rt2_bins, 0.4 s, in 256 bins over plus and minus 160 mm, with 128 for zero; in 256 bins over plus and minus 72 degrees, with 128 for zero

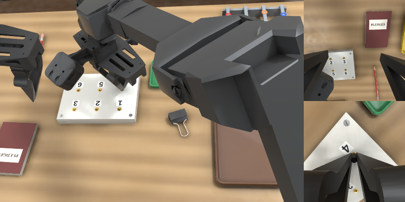R 410 -123 32, -1 0 -100, -59 -81 1, 6. L 284 -11 170, 0 0 -100, 2 100 0, 66. Camera -2 -323 592, 55 19 -81, 18 -98 -11

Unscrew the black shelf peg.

0 127 126 128 129 129 216 255 128 128 128 128 128 128 0
